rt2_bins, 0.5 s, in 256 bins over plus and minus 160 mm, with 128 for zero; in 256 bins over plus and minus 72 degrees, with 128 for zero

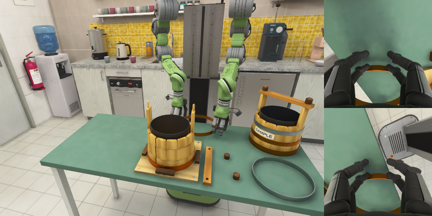R 250 -95 829, 1 3 -100, -93 36 0, 40, tips 19 -28 146, 18 28 147, -18 29 147, -18 -28 147. L 341 141 831, -1 -3 -100, 93 -36 0, 40, tips 18 28 147, 18 -28 147, -18 -28 147, -18 29 147. Base. Camera 1226 66 1370, -87 -24 -43, -25 97 -4

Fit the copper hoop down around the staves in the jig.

0 162 139 199 134 125 132 175 128 128 128 128 128 128 128 128 128 128 128 128 156 140 199 122 131 131 174 128 128 128 128 128 128 128 128 128 128 127 127 128 128 128
